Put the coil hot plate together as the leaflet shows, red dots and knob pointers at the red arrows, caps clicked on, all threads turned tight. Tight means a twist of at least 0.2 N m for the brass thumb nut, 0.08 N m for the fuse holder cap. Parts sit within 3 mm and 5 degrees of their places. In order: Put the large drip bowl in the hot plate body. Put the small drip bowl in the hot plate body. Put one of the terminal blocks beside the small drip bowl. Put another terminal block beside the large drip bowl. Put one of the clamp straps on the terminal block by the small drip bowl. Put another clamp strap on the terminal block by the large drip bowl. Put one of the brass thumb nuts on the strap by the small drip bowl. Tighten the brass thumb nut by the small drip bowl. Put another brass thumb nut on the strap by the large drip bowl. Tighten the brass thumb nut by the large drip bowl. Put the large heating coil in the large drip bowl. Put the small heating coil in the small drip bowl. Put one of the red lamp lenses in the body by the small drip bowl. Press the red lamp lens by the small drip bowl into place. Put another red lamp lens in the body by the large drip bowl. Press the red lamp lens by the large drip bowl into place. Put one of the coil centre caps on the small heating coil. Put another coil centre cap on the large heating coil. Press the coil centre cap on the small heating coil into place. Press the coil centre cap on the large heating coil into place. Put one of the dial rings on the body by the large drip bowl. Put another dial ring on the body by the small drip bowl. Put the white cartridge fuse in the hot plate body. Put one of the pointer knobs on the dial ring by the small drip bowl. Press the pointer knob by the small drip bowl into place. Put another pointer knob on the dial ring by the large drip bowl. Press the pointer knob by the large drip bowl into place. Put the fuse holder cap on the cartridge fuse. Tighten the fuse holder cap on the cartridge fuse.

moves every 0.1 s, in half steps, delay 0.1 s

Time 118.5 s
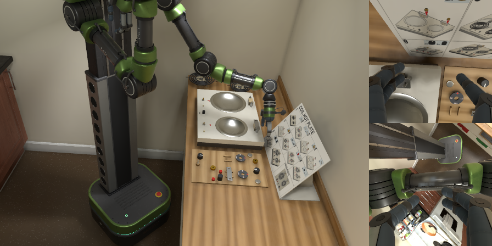C538 R447613532467588534560547435040t500471645i512528646m488528646e467657509 L624768575509600500494500400094t500556645i512445647m488445647e541695623

L423532341498494506500
L405532351498494506500
L383534369498494506500
L369534383500496506500
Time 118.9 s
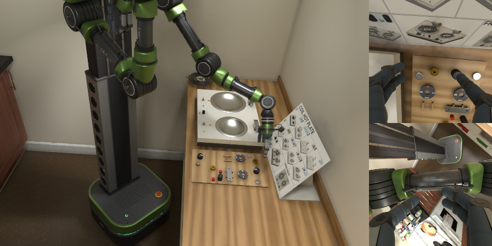C538 R446613532467588534560547435040t500471645i512528646m488528646e468657509 L613773549505600500497500400094t500556645i512445647m488445647e539692611

L355534403500498506500
L351532419498500506500
L359530439498500506500
L376526455498502506500
